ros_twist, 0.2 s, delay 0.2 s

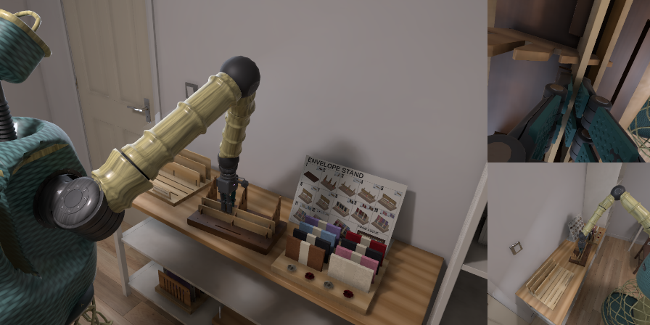R 712 -251 868, -1 0 -100, -100 5 1, 6. Base. Camera -430 -869 1744, 80 39 -45, 45 -89 3

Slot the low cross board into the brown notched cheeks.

twist: {linear: {x: 0.000, y: 0.000, z: 0.000}, angular: {x: 0.00, y: 0.00, z: 0.00}}
gripper: {position: 0.016}
cmd_vel: {linear: {x: 0.000, y: 0.000}, angular: {z: 0.00}}
